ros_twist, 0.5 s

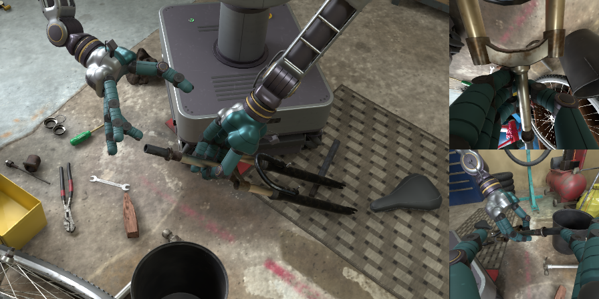R 433 -340 457, 70 66 -25, 66 -74 -11, 175, tips 0 -103 232, 37 154 216, 0 100 235, -37 165 206. L 539 -220 299, 8 -51 -86, 99 -3 10, 0, tips 0 12 231, 37 -6 235, 0 -11 235, -37 -1 232. Camera 1372 -421 1402, -62 18 -76, 20 98 7

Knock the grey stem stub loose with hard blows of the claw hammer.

right_twist: {linear: {x: -0.015, y: -0.052, z: -0.049}, angular: {x: -0.10, y: 0.33, z: -0.13}}
right_gripper: {position: 0.179}
right_thumb: {thumb_x: 0.000, thumb_y: -0.004, thumb_z: 0.000}
right_index: {index_x: 0.000, index_y: 0.001, index_z: -0.001}
right_middle: {middle_x: 0.000, middle_y: 0.005, middle_z: 0.000}
right_ring: {ring_x: 0.000, ring_y: 0.000, ring_z: 0.000}
left_twist: {linear: {x: 0.038, y: 0.029, z: 0.050}, angular: {x: -0.10, y: 0.01, z: 0.08}}
left_gripper: {position: 0.000}
left_thumb: {thumb_x: 0.000, thumb_y: 0.000, thumb_z: 0.000}
left_index: {index_x: 0.000, index_y: 0.000, index_z: 0.000}
left_middle: {middle_x: 0.000, middle_y: 0.000, middle_z: 0.000}
left_ring: {ring_x: 0.000, ring_y: 0.000, ring_z: 0.000}
